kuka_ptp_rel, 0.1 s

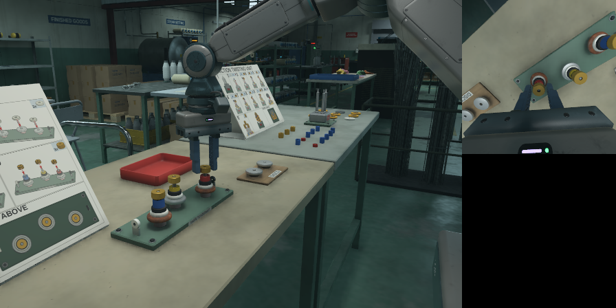R joints 37 45 42 85 -32 62 -138, 628 -107 84, 0 0 -100, 50 86 0, 32. Torso joints 494. Base. Camera 232 543 326, 44 -86 -27, -89 -46 0

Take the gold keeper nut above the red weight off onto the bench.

PTP_REL {A1 -1.66, A2 -0.91, A3 -2.84, A4 0.19, A5 2.33, A6 -0.87, A7 10.86}
